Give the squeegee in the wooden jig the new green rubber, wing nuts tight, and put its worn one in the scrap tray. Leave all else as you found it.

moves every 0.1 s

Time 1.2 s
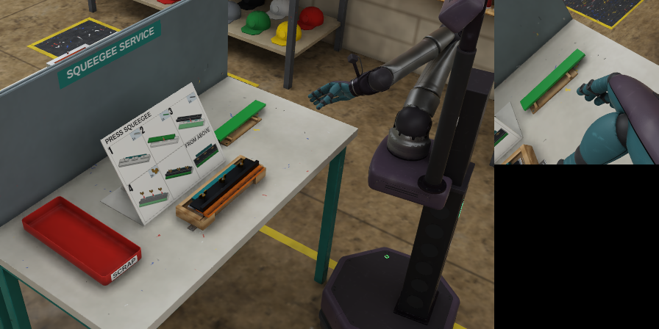C538 R568798717418552475489528595096t515488623i521606624m504606625r487607622l472604602e684751753

R501500498
R501498499
R500495498e503498501
R500489498e502491501
R500482498e502483501
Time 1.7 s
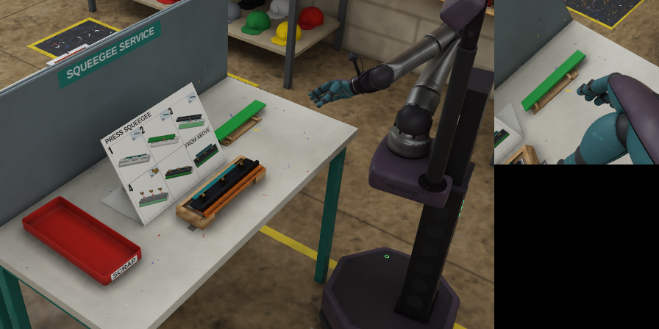C538 R568796717418552475489528595096t515488623i521606624m504606625r487607622l472604602e684750753

R501476498e503480502
R501470498e503478502
R501466498e504477502
R501467498e503476501
R501470498e503476501
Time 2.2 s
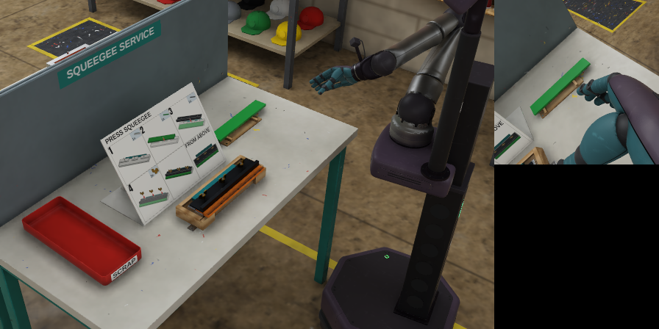C538 R568783717418552475489528595096t515488623i521606624m504606625r487607622l472604602e684739753

R500473498e503476501
R500473498e503477501
R500473498e503478501
R501474497e503479502
R501476498e503479502
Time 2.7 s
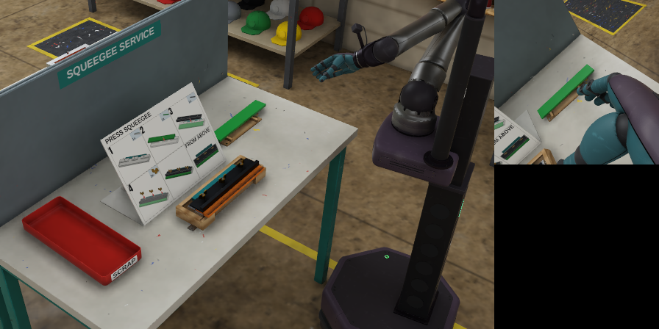C538 R568770717418552475489528595096t515488623i521606624m504606625r487607622l472604602e684727753

R501476498e503478502
R501473498e503477502
R501471497e503476502
R501471497e503476501
R500473498e503477501
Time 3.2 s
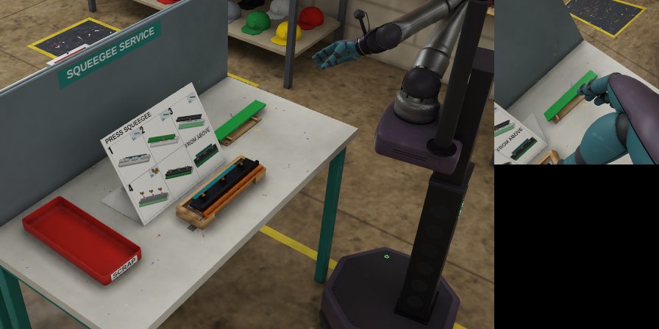C538 R568759717418552475489528595096t515488623i521606624m504606625r487607622l472604602e684716753

R500475498e503478501
R500475498e503479502
R501476498e503479502
R501479498e502477502
R501484498e502481501
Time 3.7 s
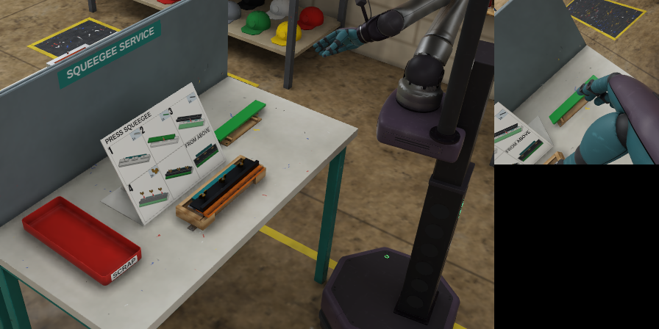C538 R568749717418552475489528595096t515488623i521606624m504606625r487607622l472604602e684704753

R501491497e502489501
hold
hold
hold
B500501500
B499506499
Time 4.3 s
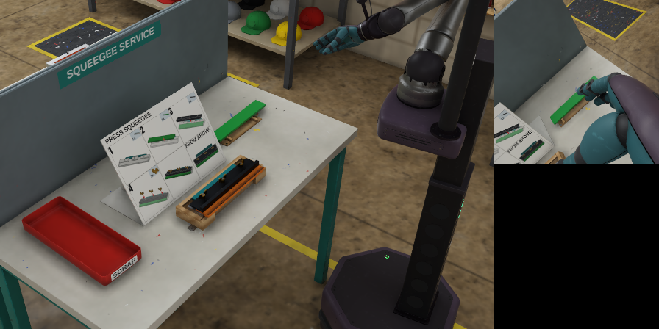C538 R568747717418552475489528595096t515488623i521606624m504606625r487607622l472604602e684700753

B497514497
B495524494
B494532493
B492539492
B491546491
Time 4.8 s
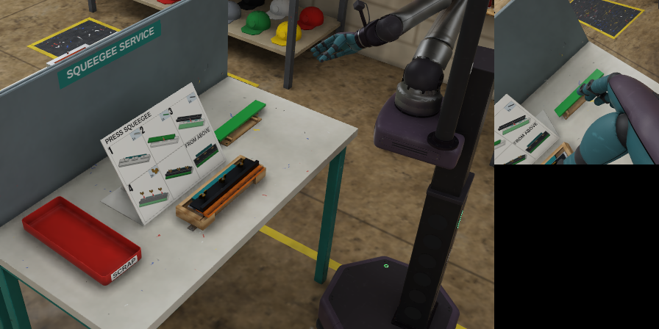C538 R564747703418552477491528596096t515488623i521606624m504606625r487607622l472604602e681700739

B489553489
B489559487
B488564486
B488567485
B487569485
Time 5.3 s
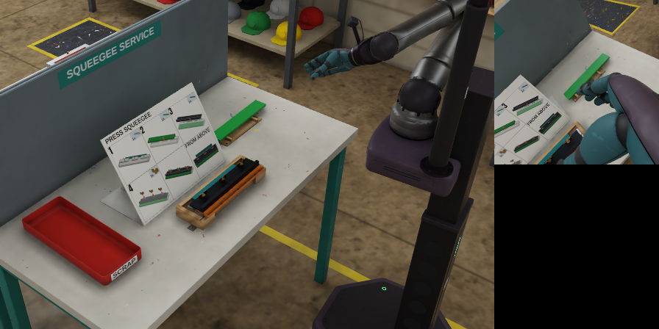C538 R556747676417552482496528596096t515488623i521606624m504606625r487607622l472604602e675700707

B487571484
B487571484
B488569484
R500500498 B488566485
B489565485
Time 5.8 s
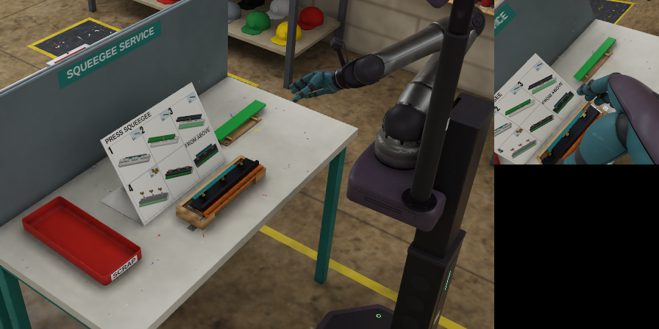C538 R542747647416553487502528596096t515488623i521606624m504606625r487607622l472604602e667702671

B488559487
B489552490
B490544492
B490537492
B491529493
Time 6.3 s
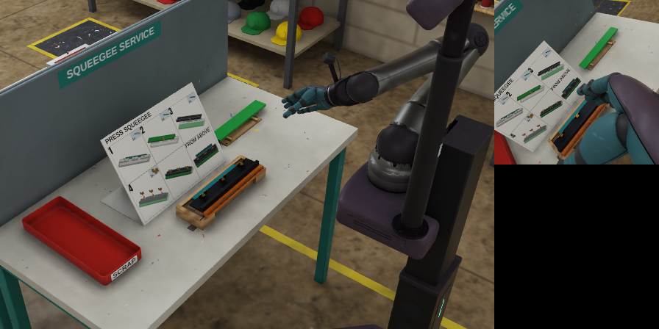C538 R535747627415552490506528596096t515488623i521606624m504606625r487607622l472604602e659703645

B492520495
B495511497
hold
hold
hold
